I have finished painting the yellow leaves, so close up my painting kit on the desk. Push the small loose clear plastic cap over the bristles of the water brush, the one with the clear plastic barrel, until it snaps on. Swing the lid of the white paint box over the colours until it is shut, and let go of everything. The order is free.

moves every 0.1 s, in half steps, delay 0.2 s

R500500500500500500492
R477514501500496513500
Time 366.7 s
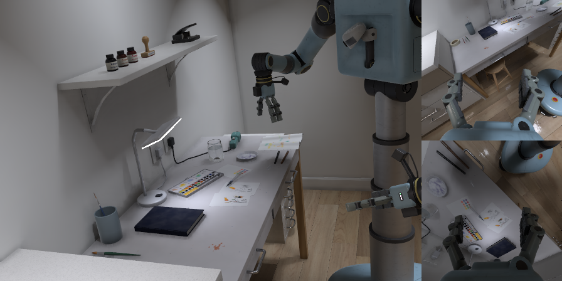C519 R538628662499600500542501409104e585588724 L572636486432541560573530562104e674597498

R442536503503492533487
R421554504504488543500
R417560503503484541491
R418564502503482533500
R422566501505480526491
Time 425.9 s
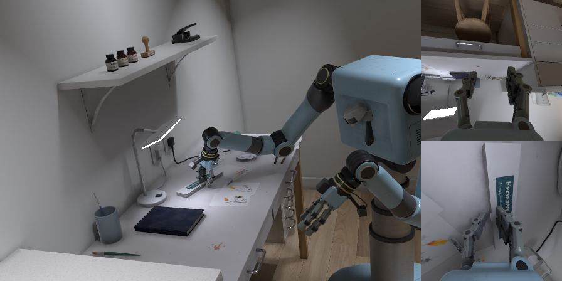C519 R465689664473593525432464564021e550664678 L542664517430571508482494402061e635680531

hold
hold
hold
hold
hold
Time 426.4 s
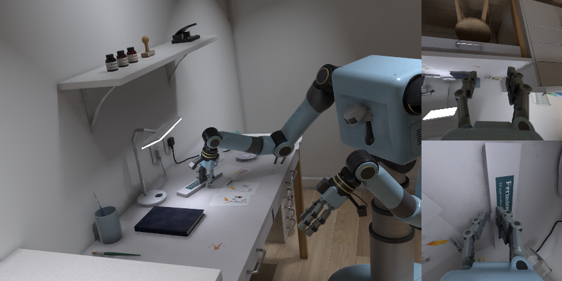C519 R465689664473593525432464564021e550664678 L542664517430571508482494402061e635680531

hold
hold
hold
hold
hold
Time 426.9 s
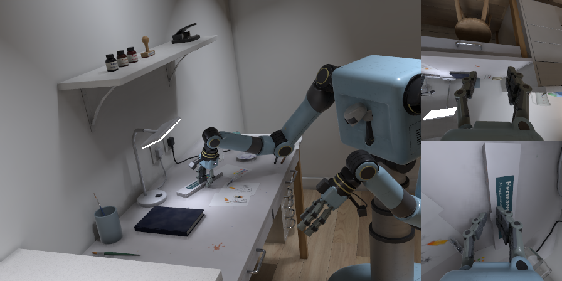C519 R465689664473593525432464564021e550664678 L542664517430571508482494402061e635680531

hold
hold
hold
hold
R503482497499498504507
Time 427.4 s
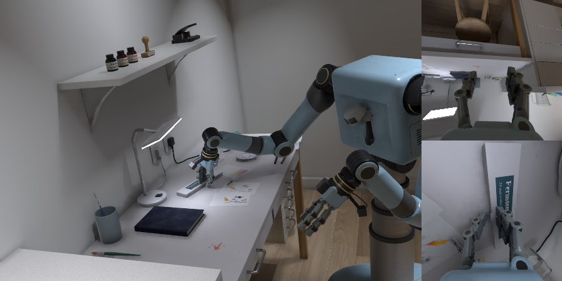C519 R465689664473593525432464564021e550664678 L542664517430571508482494402061e635680531

R503454490498494513522
R499430485492486532500
R496426482486478547525
R496434482483476550500
R496444482485478543506
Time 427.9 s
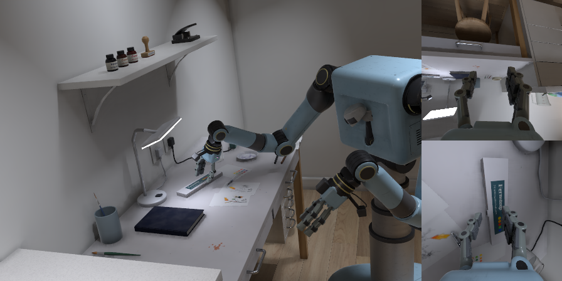C519 R465679662458588520435455561048e552664682 L542664517430571508482494402061e635680531

R497458484488484532500
R496470489491490522500
R498484494496494512500
hold
hold
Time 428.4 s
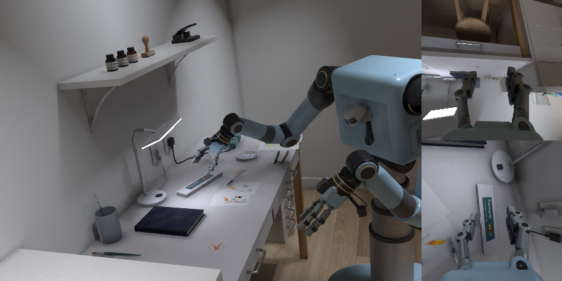C519 R464668659431572504442442557060e561662699 L542664517430571508482494402061e635680531

R500500500498500501500
hold
R501498502
hold
hold
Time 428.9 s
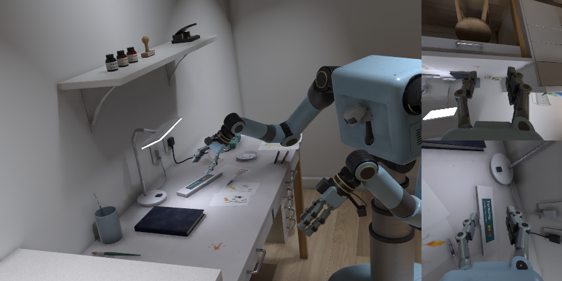C519 R464668659430572502442442557060e562662701 L542664517430571508482494402061e635680531

hold
hold
hold
hold
hold
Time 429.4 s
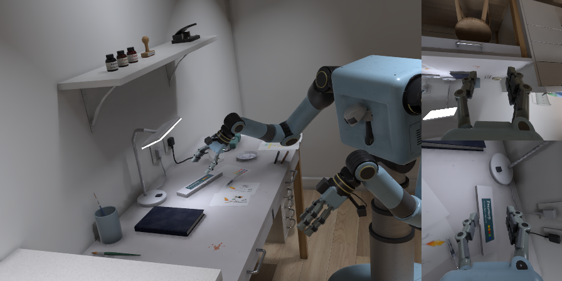C519 R464667659430572502442442557060e561662701 L542664517430571508482494402061e635680531

hold
hold
hold
hold
hold
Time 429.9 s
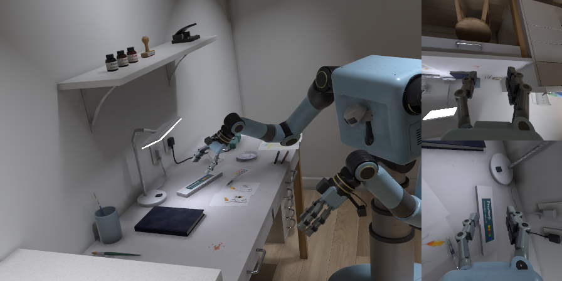C519 R464667659430572502442442557060e561662701 L542664517430571508482494402061e635680531

hold
hold
hold
hold
hold
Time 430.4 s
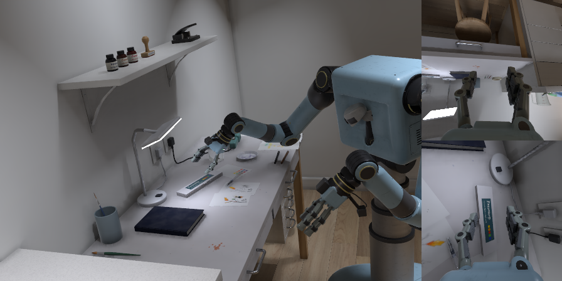C519 R464667659430572502442442557060e561662701 L542664517430571508482494402061e635680531

done
